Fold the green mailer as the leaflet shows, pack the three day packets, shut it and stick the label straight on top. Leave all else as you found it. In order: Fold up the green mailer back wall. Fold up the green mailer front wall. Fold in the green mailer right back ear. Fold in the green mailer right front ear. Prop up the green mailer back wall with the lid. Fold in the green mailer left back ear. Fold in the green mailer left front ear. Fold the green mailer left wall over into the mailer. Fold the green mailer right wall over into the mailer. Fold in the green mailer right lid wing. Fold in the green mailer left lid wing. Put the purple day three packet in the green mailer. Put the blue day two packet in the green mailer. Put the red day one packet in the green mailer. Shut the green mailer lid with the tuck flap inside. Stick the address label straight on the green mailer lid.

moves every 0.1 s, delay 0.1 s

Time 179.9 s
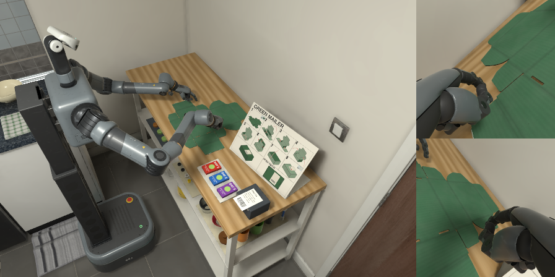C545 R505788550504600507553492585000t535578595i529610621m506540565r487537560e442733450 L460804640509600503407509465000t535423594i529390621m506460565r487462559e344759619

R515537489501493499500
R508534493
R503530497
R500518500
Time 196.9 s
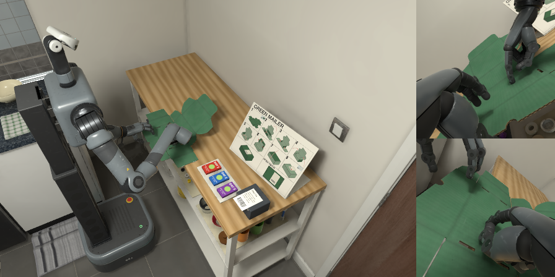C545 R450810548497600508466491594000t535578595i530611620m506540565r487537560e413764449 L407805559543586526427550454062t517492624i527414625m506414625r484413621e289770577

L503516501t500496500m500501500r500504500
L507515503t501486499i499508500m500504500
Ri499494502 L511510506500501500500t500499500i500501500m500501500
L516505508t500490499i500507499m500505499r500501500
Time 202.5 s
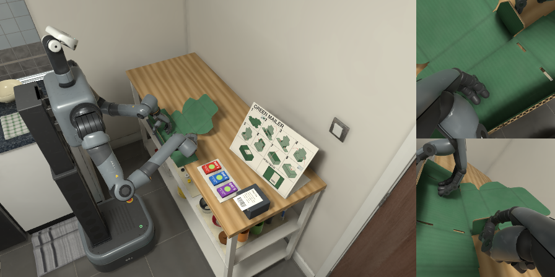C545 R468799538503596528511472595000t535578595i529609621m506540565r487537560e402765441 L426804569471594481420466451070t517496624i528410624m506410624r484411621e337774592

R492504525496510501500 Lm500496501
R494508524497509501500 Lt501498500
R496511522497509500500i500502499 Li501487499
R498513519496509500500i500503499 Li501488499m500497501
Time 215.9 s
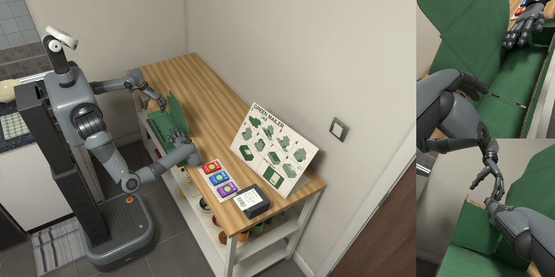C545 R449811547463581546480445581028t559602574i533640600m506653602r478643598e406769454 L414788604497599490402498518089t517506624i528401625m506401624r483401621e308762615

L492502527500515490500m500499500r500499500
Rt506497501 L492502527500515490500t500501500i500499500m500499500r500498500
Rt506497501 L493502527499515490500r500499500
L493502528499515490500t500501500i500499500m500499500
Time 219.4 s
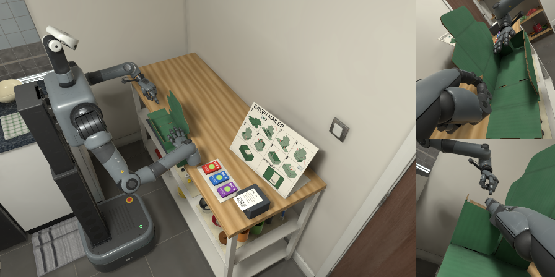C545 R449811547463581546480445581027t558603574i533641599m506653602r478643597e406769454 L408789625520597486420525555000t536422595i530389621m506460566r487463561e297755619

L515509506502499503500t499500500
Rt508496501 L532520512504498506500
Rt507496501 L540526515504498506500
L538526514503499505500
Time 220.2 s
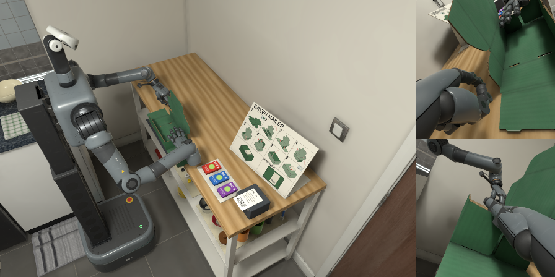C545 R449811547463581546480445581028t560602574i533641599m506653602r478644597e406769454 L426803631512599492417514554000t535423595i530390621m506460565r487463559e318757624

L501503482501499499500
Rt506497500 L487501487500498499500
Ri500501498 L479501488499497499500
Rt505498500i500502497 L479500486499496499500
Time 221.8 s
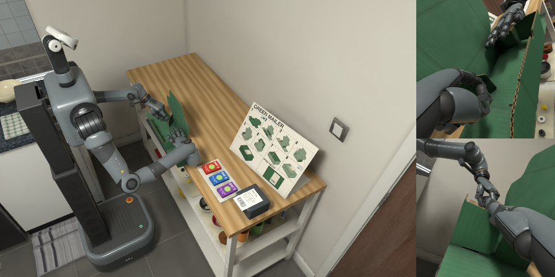C545 R448811547463581546480445581027t560603573i533640600m506653602r478644597e406769454 L424805597520598493408521532000t535423595i529391621m506460565r487463559e306769603

Rt505497501 L515502496500497499500
Li500498500
Rt505497501 L499493499
Rt505497502 L494482498e495500498
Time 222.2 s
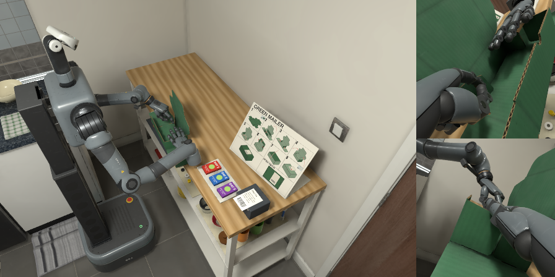C545 R449811547463581546480445581027t557603574i533640600m506653602r478645597e406769454 L429805595521598494407522529000t535423595i530390621m506460565r487463559e309771602

L490475498i500498499
Rt505497501 L487473498i500497499
Rt507497501 L481478502499503499500i500500499
Rt507497501 L474486507498506498500i500502500
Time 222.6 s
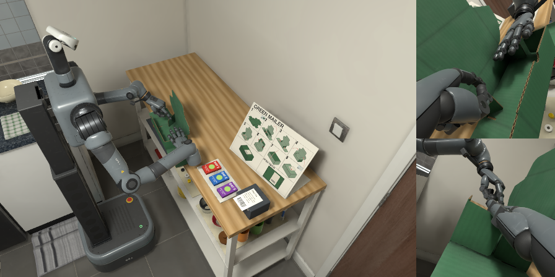C545 R449811547463581546480445581026t555604574i533640600m506653602r478645597e406769454 L424795594521598494407522529000t535423595i530388620m506460565r487463559e305770602

Rt507497501 L468495511497510496500
Rt508496500 L465503514496514495500e463475512
L463507515496516494500e465473510
Rt510496500 L463508516496516494500e469476506
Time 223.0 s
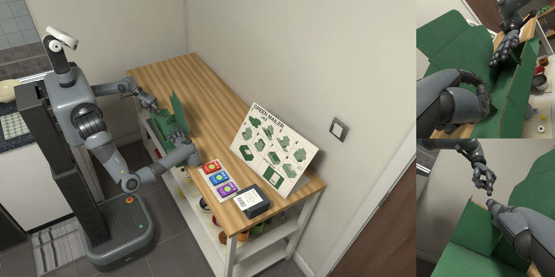C545 R449811547464581546480445581026t554604574i533640600m506653602r478645597e406769454 L409792599526595486415530544000t535423595i530390620m506460565r487463559e288759607

Rt507497500 L463508516496515494500
L464508516496515494500
Rt506497501 L475506511497511495500
Rt507497501 L490503505498505498500
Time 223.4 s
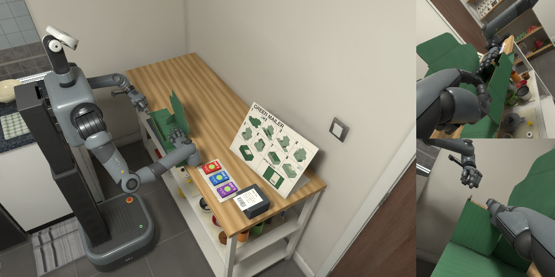C545 R449811547463581546480445581026t554604574i533640600m506653602r478645597e406769454 L393795605531592475430540559000t535423595i530390620m506460565r487463559e279752607

Rr501497503
Rt504498501
Rr500498502
Rt504498501
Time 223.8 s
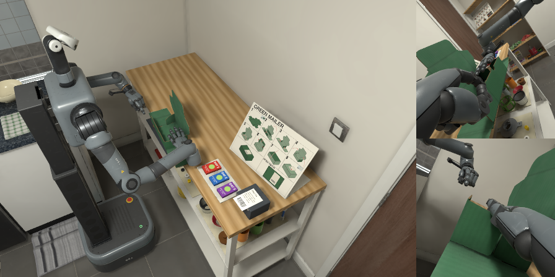C545 R449811547463581546480445581026t554604574i533640600m506653602r478644597e406769454 L392795605531591473431541560000t535423595i530390620m506460565r487463559e279752607

Rt505498501r500498501
hold
hold
Rt508497500
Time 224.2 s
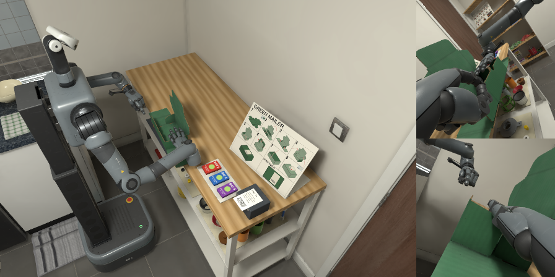C545 R449811547463581546480445581025t552605574i533640600m506653602r478644596e406769454 L392795605531591473431541560000t535423595i530390620m506460565r487463559e279752607

Rt509496500r501497503
Rt510496500
Rt511496500r500498503
hold
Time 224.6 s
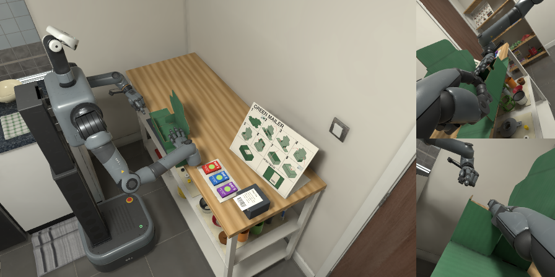C545 R449811547463581546480445581025t553605574i533640600m506653602r478643597e406769454 L392795605531591473431541560000t535423595i530390620m506460565r487463559e279752607

hold
L505515503500502500500
Rr501498504 L509528505500504500500
Rt506497501 L512532507500504500500
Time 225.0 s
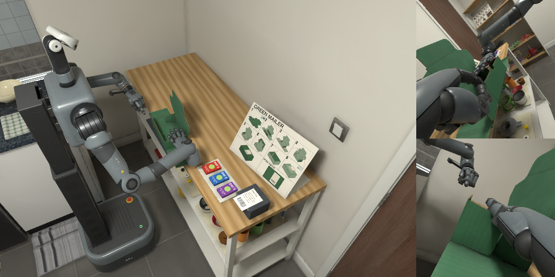C545 R449811547463581546480445581026t557604574i533640600m506653602r478644596e406769454 L392799606531591473433541561000t535423595i530390620m506460565r487463559e283755608

L513528508500503501500
L515517509501503502500
Rt506497501 L518505511503503502500
L521499511504504503500
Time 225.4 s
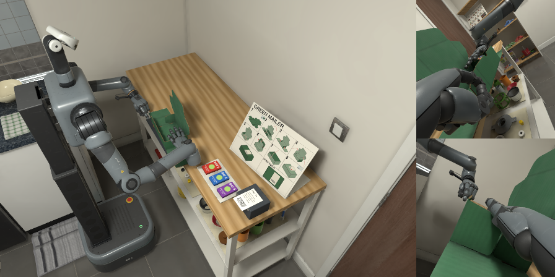C545 R449811547464581546480445581026t557604574i533640600m506653602r478645596e406769454 L398809609528592472435540565000t535423595i530390620m506460565r487463559e292758611

L522498509504505504500
Rt507496501r501496504 L524497505505505505500i500501501
L525496502505505505500
Rr501497503 L526496498506506505500
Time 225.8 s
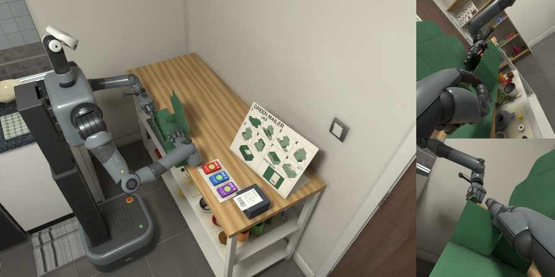C545 R449811547464581546480445581026t556604574i533640600m506653602r478644598e406769454 L407807613521595476438532572000t535423595i529390621m506460565r487463559e303758619

Rt508497501r500499501 L527496494507507505500i500499500
Rt509496501 L525496488507507505500
Rt508496501 L522495484507507505500i500498499
Rt508496500i500500499 L518495480507507505500
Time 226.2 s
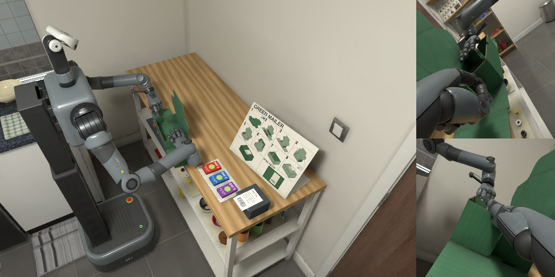C545 R449811547463581546480445581026t556604574i533640600m506653602r478644597e406769454 L417806609512598484444520581000t535423595i529392622m506460565r487463559e316757623

Rt509496500 L514495477508507505500
Rt509496500i500500499 L509495475508508504500i500496498
Rt507497501i501504495 L504495475507508504500
L498496478507507504500
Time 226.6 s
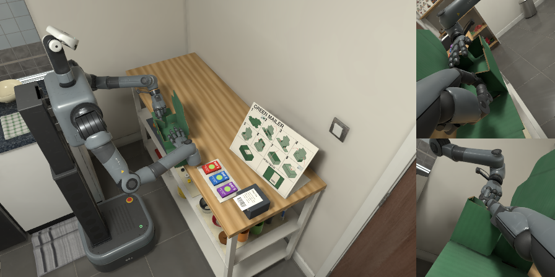C545 R449811547463581546480445581025t556604574i533638602m506653602r478644597e406769454 L421803600504600495453507588000t535423595i529391621m506460565r487463559e324757625

Rt505498501 L496497481506506503500i500497499
Rt507497501 L497498489504504502500i500498500
Li500499500
Rt508496500
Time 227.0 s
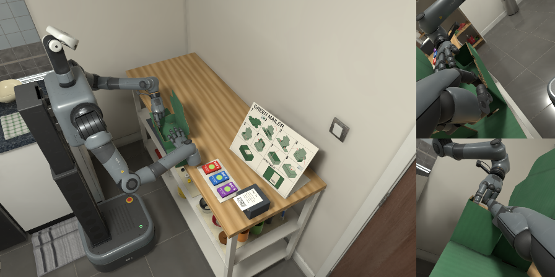C545 R449811547463581546480445581026t556604574i533640600m506653602r478644597e406769454 L419802593500600502460498591000t535423595i530388620m506460565r487463559e325756625

hold
Rt509496500 Li500501500
L501499500
Rt509496501 L502489500i500502501
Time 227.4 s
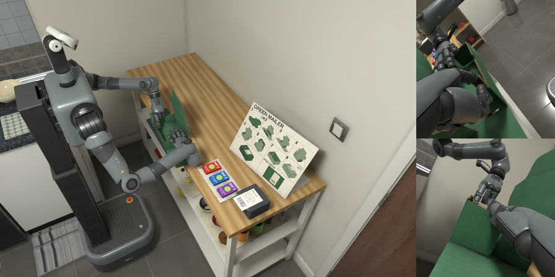C545 R449811547463581546480445581026t556604574i533640600m506653602r478644597e406769454 L419802594500600502460498591000t535423595i530388620m506460565r487463559e325756625

L503478502
Rt507496501 L501474505498499499500
Rt504498501r501498503 L498477509497498498500
Rt503498501 L491485517493495497500
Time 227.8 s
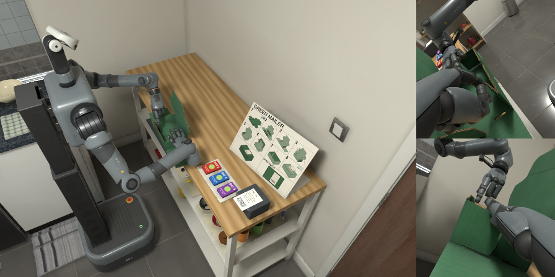C545 R449811547463581546480445581027t558603574i533640600m506653602r478644597e406769454 L419794594500600501459499591000t535423595i530390621m506460565r487463559e325755627

Rt503498501 L484493526489492495500
Rt505497501 L480498531487490493500
L479501531486490493500
R497515498t507497501 L477510530487490492500
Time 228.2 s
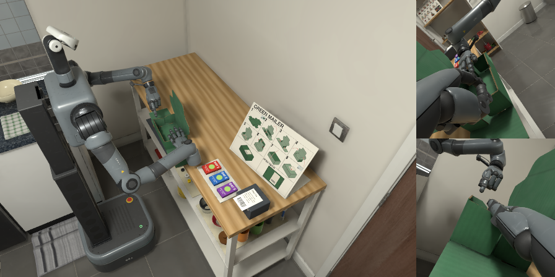C545 R449811547463581546480445581026t554604574i533640600m506653602r478645596e406769454 L412789605511598485449518584000t535423595i530390621m506460565r487463559e308753625

R497513498 L476519528489490491500
R497513499t506498501 L474526527489490491500
L472529527489490490500
Rt503499501 L471531527490490490500
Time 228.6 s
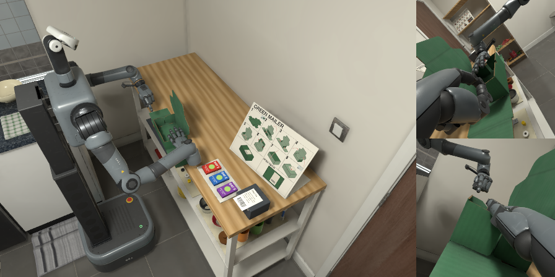C545 R449811547463581546480445581026t556604574i533640600m506653602r478644597e406769454 L401797617527592471441539571000t535423595i530390621m506460565r487463559e294757615

Rt503498501 L472532526490490491500
R498513498t503498500 L472532526489490491500
L473532526490490490500
Rt501499500 L477532521492492492500
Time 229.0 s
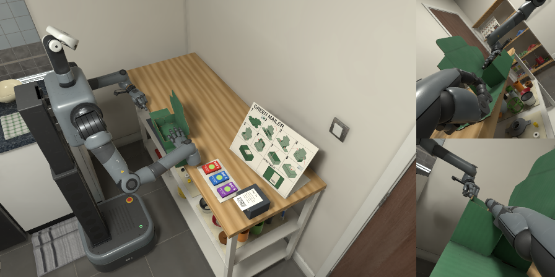C545 R448811547464581546479445581027t557603575i533640600m506653602r478644597e406769454 L391808626543583463439556556000t535423595i530390621m506460565r487463559e291760608

L483532515493494494500
Rt501500500 L493532507
Rt508497500 L500531500499499499500
L502520498
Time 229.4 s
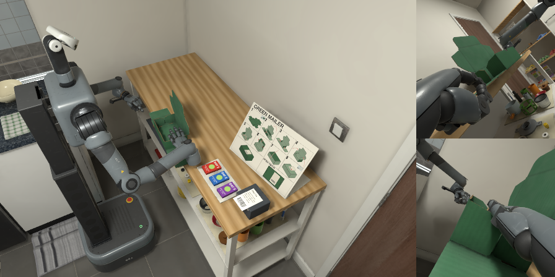C545 R449811547464581546479445581025t554605574i533640600m506653602r478644597e406769454 L383823633555574460441568544000t535423595i530390621m506460565r487463559e297765605

Rt508497500r501498502
hold
Rt507497500
Rt506497500
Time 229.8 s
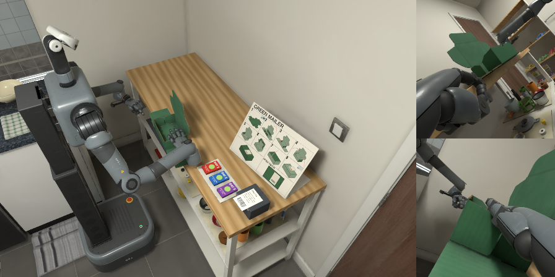C545 R449811547464581546480445581026t557604574i533640600m506653602r478644597e406769454 L383826632555574460441568544000t535423595i530390621m506460565r487463559e298766605

hold
hold
Rt505498500
Rt505498501
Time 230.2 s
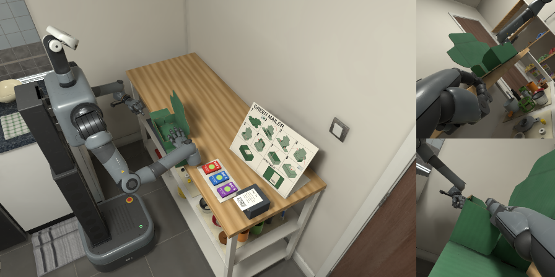C545 R449811547463581546480445581027t558603573i533640600m506653602r478644597e406769454 L383826632555574460441568544000t535423595i530390621m506460565r487463559e298766605

hold
Rt503498501
Rt503498501
hold
